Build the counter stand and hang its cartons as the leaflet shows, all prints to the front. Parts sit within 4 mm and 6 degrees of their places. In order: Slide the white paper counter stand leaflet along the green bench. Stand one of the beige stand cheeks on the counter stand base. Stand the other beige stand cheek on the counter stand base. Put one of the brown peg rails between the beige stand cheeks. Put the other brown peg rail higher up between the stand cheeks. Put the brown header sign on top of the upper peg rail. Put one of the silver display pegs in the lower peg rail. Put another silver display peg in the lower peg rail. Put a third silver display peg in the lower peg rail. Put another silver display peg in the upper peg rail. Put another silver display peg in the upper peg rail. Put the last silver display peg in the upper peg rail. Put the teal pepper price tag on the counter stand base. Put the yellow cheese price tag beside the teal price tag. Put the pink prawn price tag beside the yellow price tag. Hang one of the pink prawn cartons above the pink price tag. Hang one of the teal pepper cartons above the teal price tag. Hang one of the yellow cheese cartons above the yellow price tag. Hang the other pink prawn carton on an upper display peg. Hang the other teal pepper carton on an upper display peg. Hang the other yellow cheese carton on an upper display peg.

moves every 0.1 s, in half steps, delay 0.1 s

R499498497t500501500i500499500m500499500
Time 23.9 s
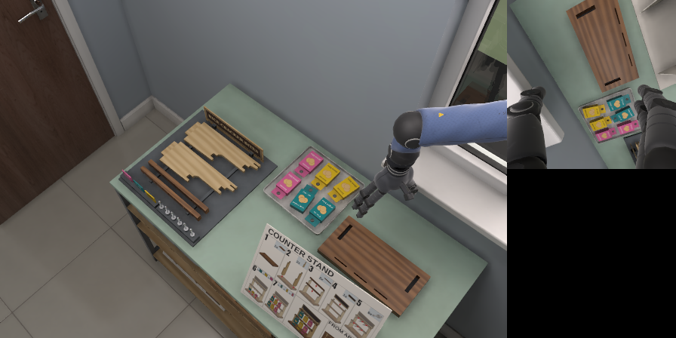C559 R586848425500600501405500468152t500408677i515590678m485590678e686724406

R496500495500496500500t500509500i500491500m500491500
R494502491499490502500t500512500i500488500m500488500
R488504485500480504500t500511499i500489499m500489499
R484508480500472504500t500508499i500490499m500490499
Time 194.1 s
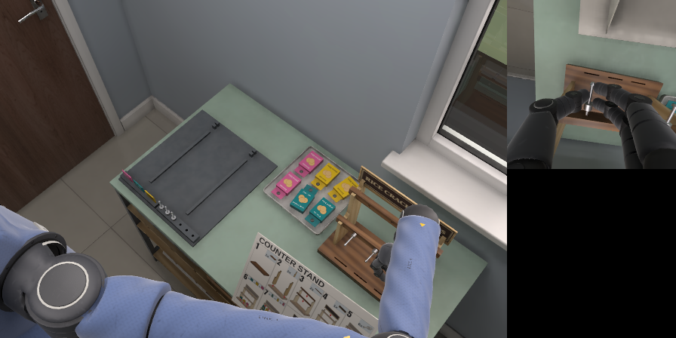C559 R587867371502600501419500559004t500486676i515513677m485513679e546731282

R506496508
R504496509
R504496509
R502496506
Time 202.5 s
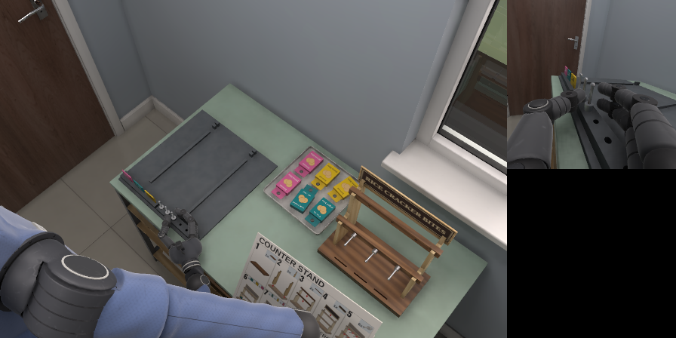C559 R417898439464500593593487536019t500478677i515520678m485520678e511820319

hold
Rt500505500i500496500m500496500
hold
R498500501t500505500i500495500m500496500
Rt500505500i500495500m500496500
R497498500t500505500i500495500m500496500
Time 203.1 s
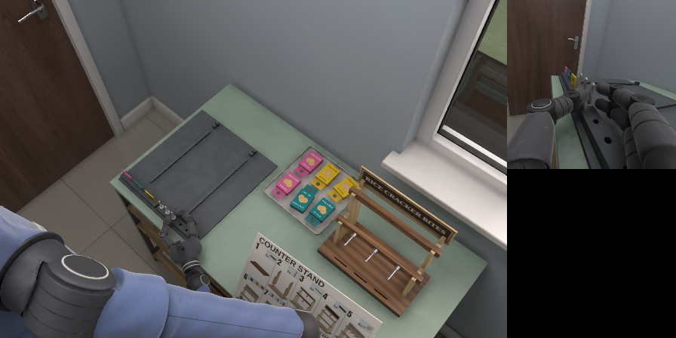C559 R417898439464500593593487536011t500483677i515516678m485517678e511820319

Rt500502500i500495500m500496500
Rt500500499i500501500m500499500
Rt500504498i500498499m500498499
Rt500508497i500496498m500497498
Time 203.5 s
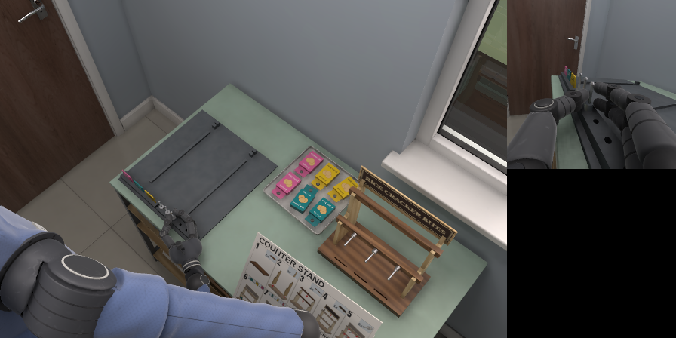C559 R417898439464500593593487536006t500484677i515513679m485514678e511820319

Rt500510497i500494498m500495498
Rt500508497
Ri500494497
Rm500494498
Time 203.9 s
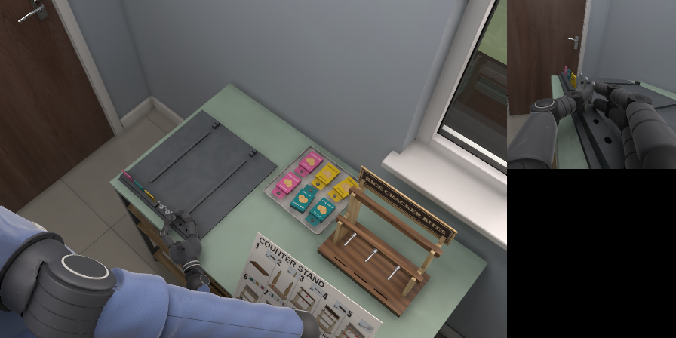C559 R417898439464500593593487536004t500487677i515513678m485514678e511820319

hold
hold
R500482500
R500466500
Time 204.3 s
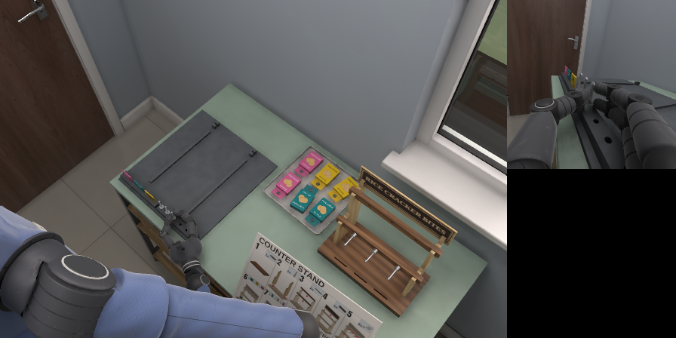C559 R417898439464500593593488536004t500487677i515513677m485514678e511820319

R497448500
R502434499e532462493
R518418494500496493500e553436491
R538410491500492483500e571410482
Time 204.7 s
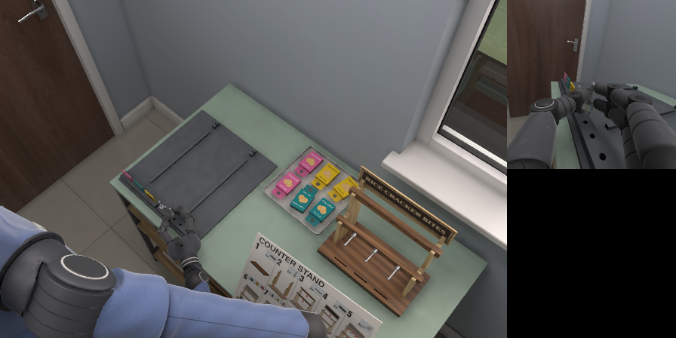C559 R417889439464501593593488535004t500486677i515512677m485514678e516815317

R561414485498490474500e580388470
R576422481499486468500e581372462
R582428479499484466500e575366454
R582430479498484464500e565364447
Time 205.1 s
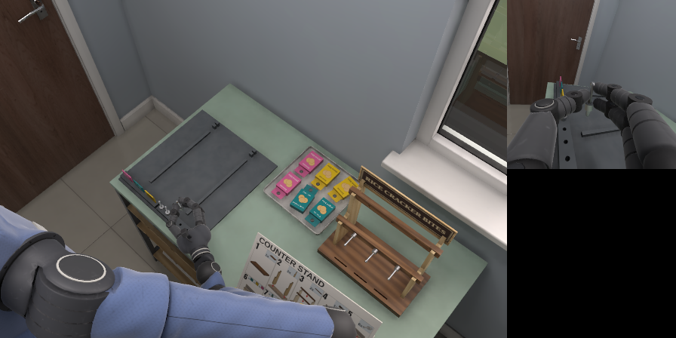C559 R429872436460509591587473541004t500486677i515512677m485514678e531793312

R583428481498484464500e554366438
R585428480498484464500e544368432
R585430480498484464500
R583430481498484464500
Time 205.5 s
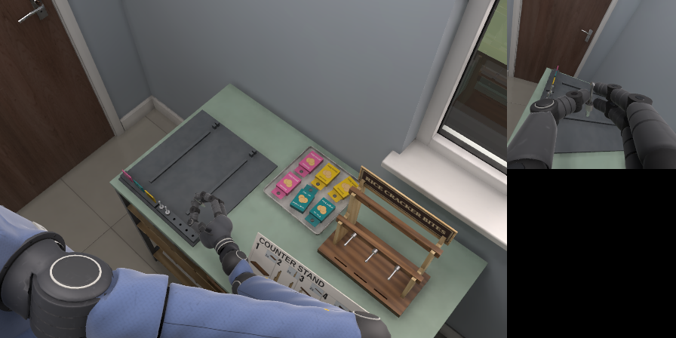C559 R446857431454521586573453550004t500486677i515512677m485514678e542766300

R583428481498484464500t500508497i500496499
R583428478497484465500
R585432480495482464500e497410415
R585434480495482464500e490424423
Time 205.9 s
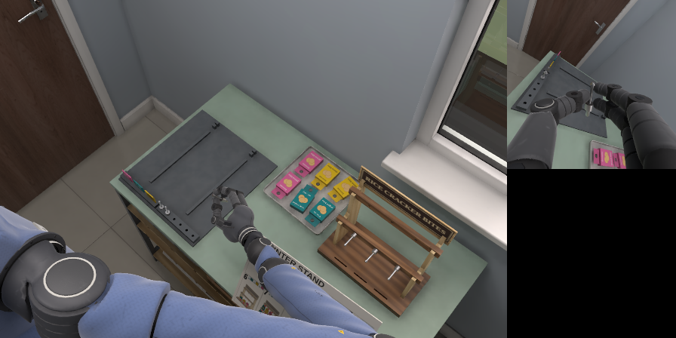C559 R464843427453534581553437557004t500487677i515513678m485514678e545745282

R589438482498482464500e486438428
R589444479497482465500
R592450479497480465500
R593454478498480467500
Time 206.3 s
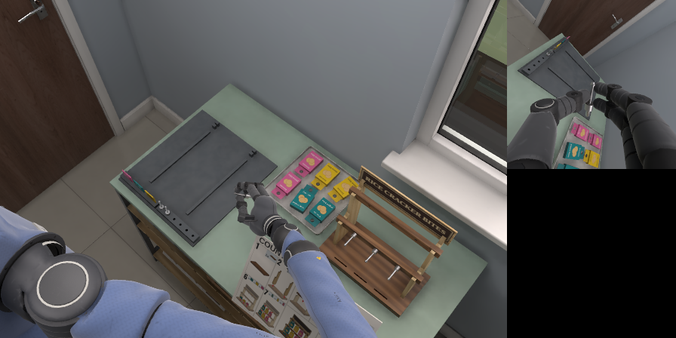C559 R482831422454548575528428564004t500487677i515513678m485514678e542732267

R596462479496478468500
R599470479496478468500
R602480479496476468500
R602488477496474471500
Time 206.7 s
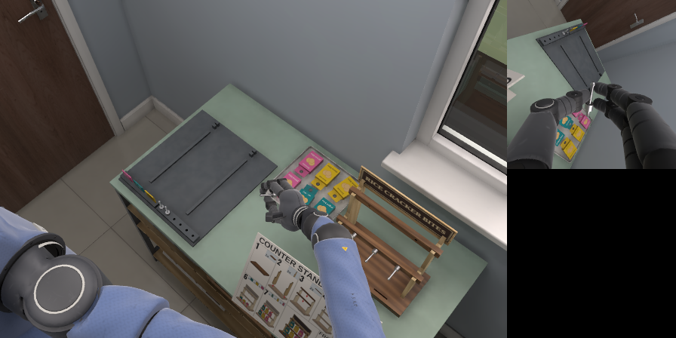C559 R502824416456560567501426567004t500487677i515513678m485514678e539727258

R602494477494472472500
R605496477496472471500e510484520
R605500477495472474500e513484530
R605502477495472474500e516482535
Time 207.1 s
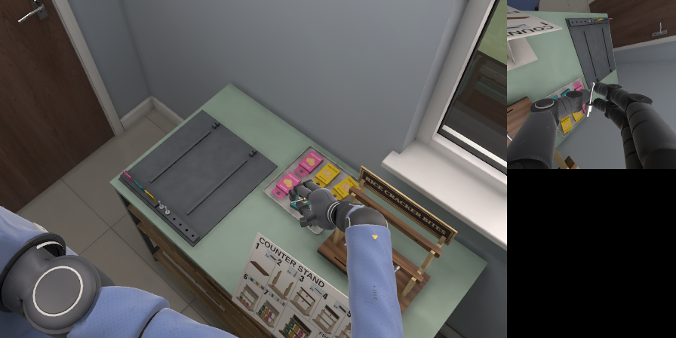C559 R524823411457570557473430566004t500487677i515513678m485514678e539725259

R602508477495470474500
R602510477494470475500
R601514478493472478500
R594518483495472479500
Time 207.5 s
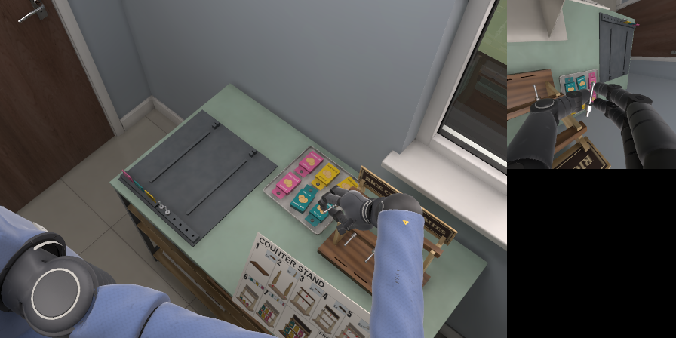C559 R546825405459579546448438559004t500487677i515513678m485514678e542722266

R574530492495478484500
R552538503496486488500
R532538509497494492500e513496550
R519530509
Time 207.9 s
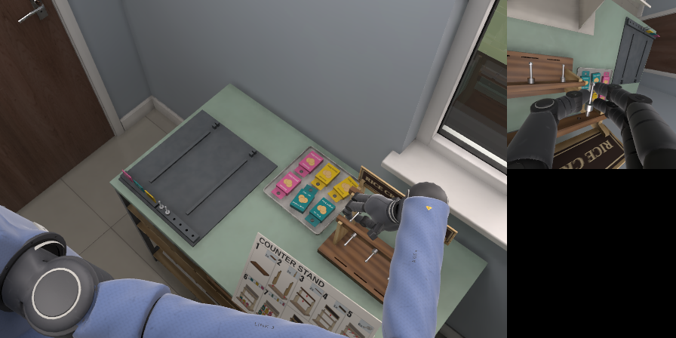C559 R562832403461584538433446551004t500487677i515513678m485514678e545720277

R506516505
hold
hold
hold
